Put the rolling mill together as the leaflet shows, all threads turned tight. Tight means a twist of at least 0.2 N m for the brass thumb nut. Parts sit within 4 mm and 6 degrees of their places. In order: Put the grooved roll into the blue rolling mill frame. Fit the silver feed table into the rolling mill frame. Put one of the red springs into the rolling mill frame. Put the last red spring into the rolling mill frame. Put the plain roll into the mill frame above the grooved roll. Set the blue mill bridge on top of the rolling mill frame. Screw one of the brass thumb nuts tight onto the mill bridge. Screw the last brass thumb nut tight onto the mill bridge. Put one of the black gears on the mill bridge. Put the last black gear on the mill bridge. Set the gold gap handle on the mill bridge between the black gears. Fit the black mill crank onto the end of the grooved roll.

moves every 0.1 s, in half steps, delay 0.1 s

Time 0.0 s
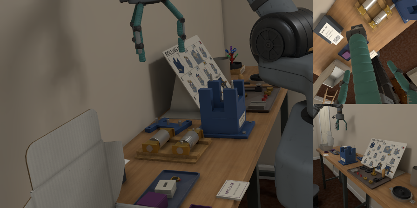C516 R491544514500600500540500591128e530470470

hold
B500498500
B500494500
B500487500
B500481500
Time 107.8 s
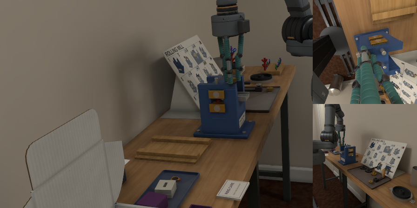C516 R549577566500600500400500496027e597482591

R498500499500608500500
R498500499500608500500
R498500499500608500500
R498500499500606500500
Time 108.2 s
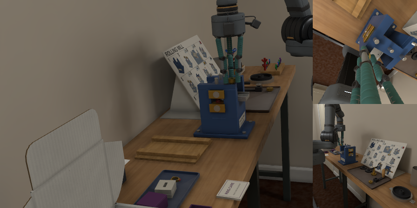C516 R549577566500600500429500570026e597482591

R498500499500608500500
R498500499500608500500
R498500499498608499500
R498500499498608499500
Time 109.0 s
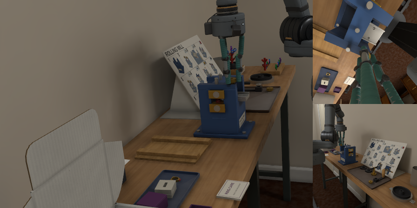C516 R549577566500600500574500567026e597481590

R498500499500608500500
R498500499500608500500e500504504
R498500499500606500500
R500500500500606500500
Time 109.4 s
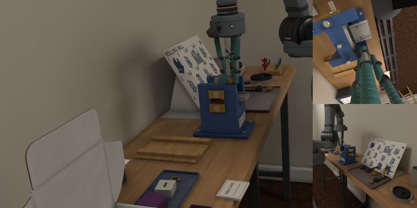C516 R549577566500600500600500491026e597482590

R498500499500608500500
R500500500498608499500
R498500499498582499500
R498500499500538500500
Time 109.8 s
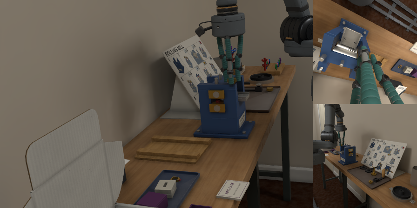C516 R549577566500600499562500422026e597482590

R498500499500510500500
hold
hold
R500500500500500500510
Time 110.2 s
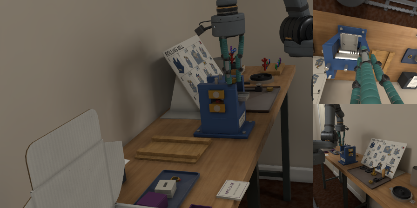C516 R549577566500600499547499412026e597481590

R500500500500500500508
hold
R500500500
R500500500500476500500
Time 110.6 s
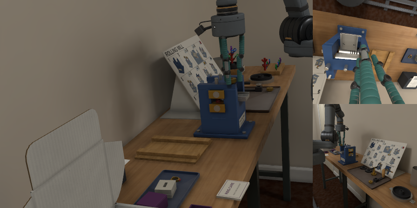C516 R549577565500600499547499412035e597481590

R500500500500436500500
R500500500500408500500
R500500500500398500500
R500500500500398500500
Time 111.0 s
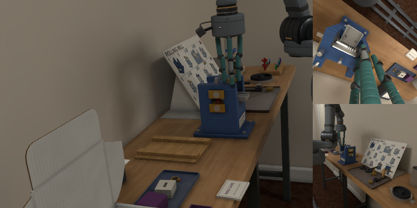C516 R549577565500600499584499446035e597482590

R500500500500400500500
R500500500499398502500
R500500500499398502500
R500500500500398500500
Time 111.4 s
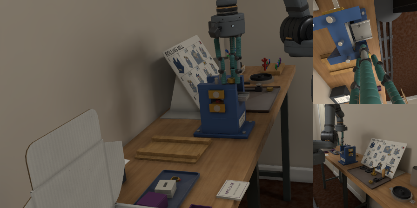C516 R549577565500600499598500520035e597482590

R500500500500400500500
R500500500500400500500
R500500500500398500500
R500500500500398500500
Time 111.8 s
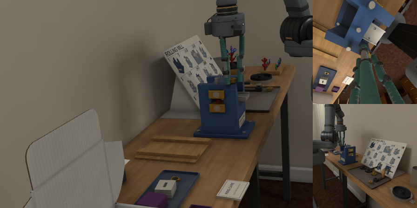C516 R549577565500600499556500583035e597482590

R500502500500400500500
R500500500500400500500
R500500500500398500500
R500500500500398500500
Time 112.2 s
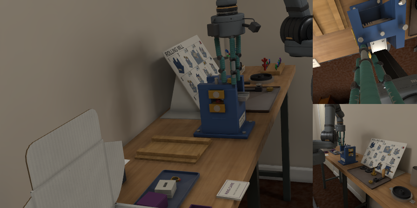C516 R549577565500600499483501598035e597482590

R500500500500400500500
R500500500500398500500
R500500500500398500500
R500500500499398502500
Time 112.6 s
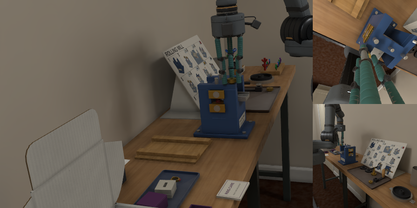C516 R549577565500600499419501559035e597482590

R500500500499400502500
R502500501500400500500
R500500500502398501500
R500500500502398501500
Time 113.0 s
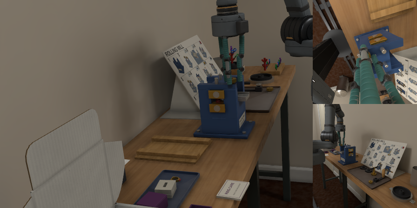C516 R549577565500600499401500486035e598482591

R500500500500400500500
R500500500500422500500
R499500502500462500500
R500500500
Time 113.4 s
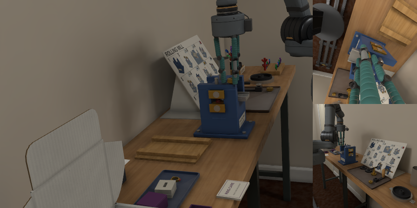C516 R549577565500600499429499430035e597482591

hold
hold
R500500500500500500477
hold
hold
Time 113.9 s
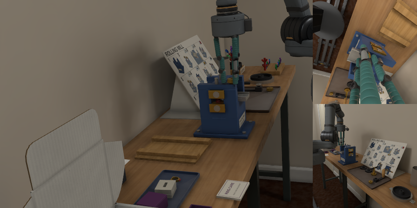C516 R549577565500600499430499429033e597482591

hold
hold
hold
R498500499500522500500
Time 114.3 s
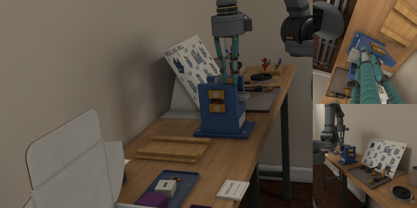C516 R549577566500600499430500429026e597482591

R498500499500562500500
R498500499500588500500
R498500499500596500500
R498500499500596500500e501504503
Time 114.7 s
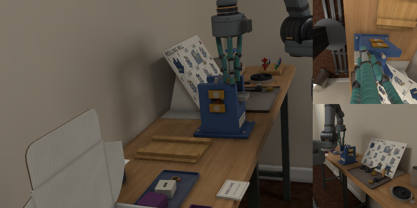C516 R549577566500600499404500470026e597482590

R498500499500596500500
R498500499500596500500
R498500499500598500500
R498500499500598500500
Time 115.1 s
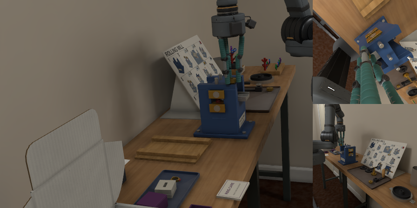C516 R549577566500600500409500542026e598482591

R498500499500596500500
R498500499498598499500
R498500499498598499500
R498500499500596500500
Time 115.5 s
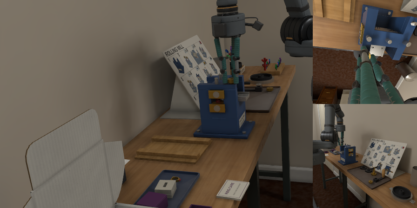C516 R549577566500600500461500592026e597482590

R498500499500598500500
R498500499500596500500
R498500499500596500500
R498500499498598499500
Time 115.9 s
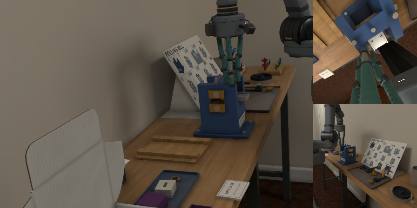C516 R549577566500600500533500594026e597482590

R498500499498598499500e500504504
R498500499500582500500
R498500499500556500500
R498500499500538500500
